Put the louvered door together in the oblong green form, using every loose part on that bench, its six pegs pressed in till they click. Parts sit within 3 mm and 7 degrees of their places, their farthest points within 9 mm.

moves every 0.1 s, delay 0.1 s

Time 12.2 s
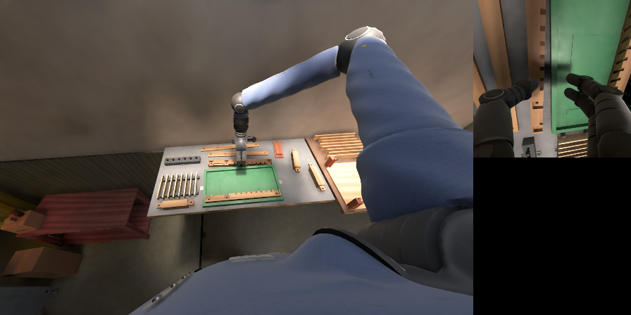C551 R506688401500599486503486401050t500463677i515535678m485535678e591541385 E485550

hold
R496504504503500500500
R494510509507500500500
R492513512509500500500
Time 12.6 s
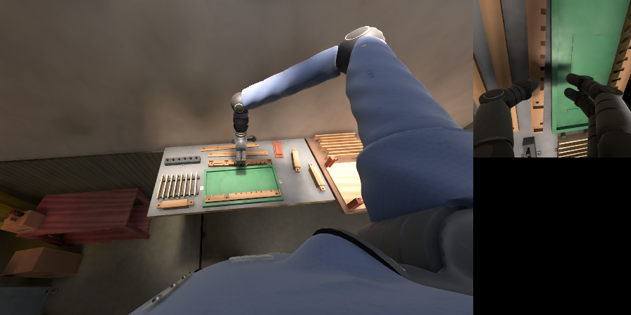C551 R505689401500599487503487401050t500463677i515535678m485535678e590541384 E485550

R492513513509500500500
R493513512507500500500
R495514509506500500500e498519501
R497514505e505524500
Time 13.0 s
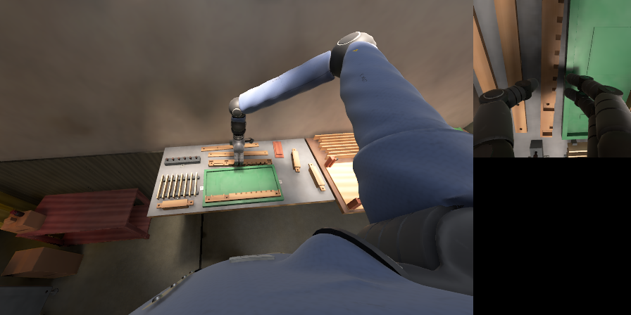C551 R502695407500600498503498400050t500463677i515535678m485535678e587545386 E485550

R500513501
R499508502
R499506503e499512501
R498504504
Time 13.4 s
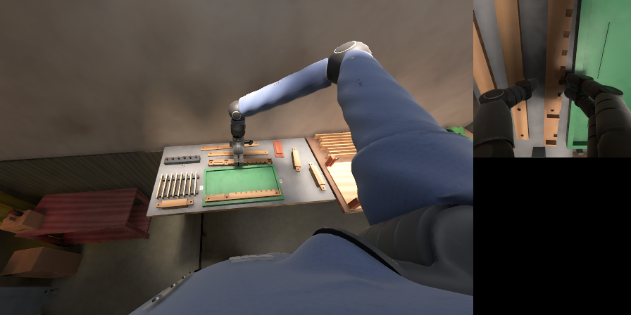C551 R502699409500600501503501400050t500463677i515535678m485535678e587550386 E485550

R499504504
R499502502
hold
hold
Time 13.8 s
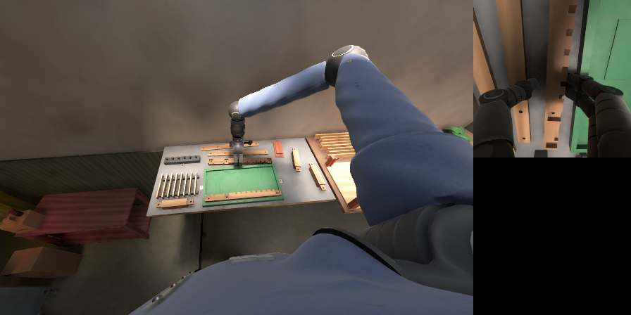C551 R502701411500600501503501400050t500463677i515536678m485536678e587552386 E485550

hold
Rt500509500i500491500m500491500
Rt500512500i500488500m500488500
Rt500505500i500499500m500499500
Rt500502498i500499498m500499498
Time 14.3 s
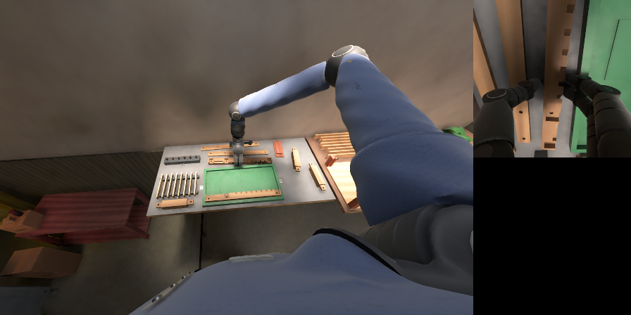C551 R502701411500600501503501400037t500470677i515530678m485530678e587552386 E485550

Rt500510495i500493497m500493497
Rt500525491i500479494m500479494
R499494499t500524491i500479494
R499485499
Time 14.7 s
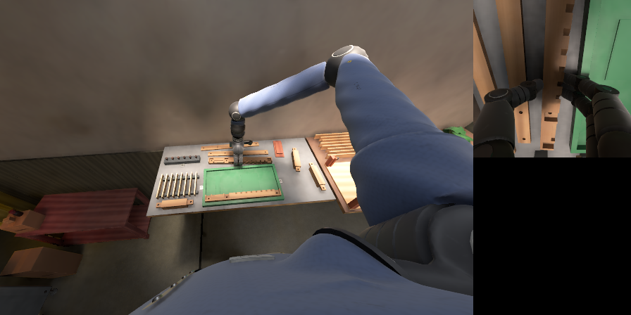C551 R502701411500600501503501400031t500474675i515528677m485527677e587552386 E485550

R499477495m500481494
R499474487500499500500
R499477476500498500500
R499485463500497500500e505492498
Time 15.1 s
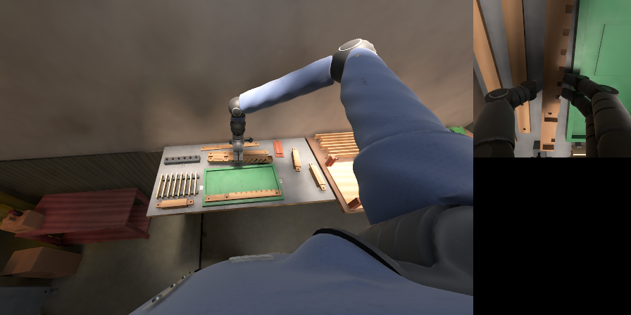C551 R502693408500600501504501400031t500474675i515528677m485527677e590548385 E485550

R499493458500496499500e504495499
R499497458500496499500e503501499
R499501467e502505500
R499504478499498500500e500507500
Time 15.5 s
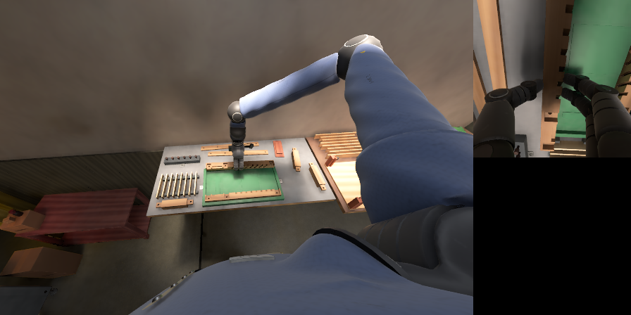C551 R502690392500600502509502400031t500474675i515528677m485527677e592545384 E485550

R499504489e498505502
R500505493
hold
hold
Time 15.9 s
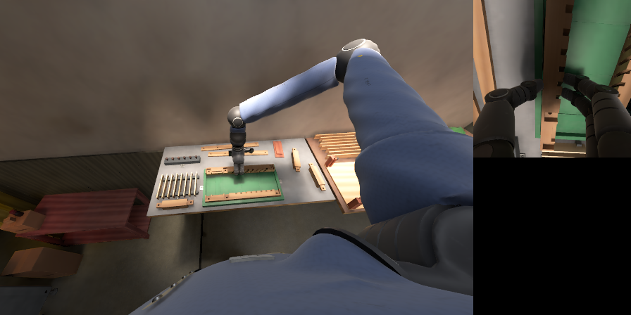C551 R501694388500600501510501400031t500474675i515528677m485527677e592548384 E485550

hold
R499498499500500499500
R499499500500500497500
R499499501499499496500
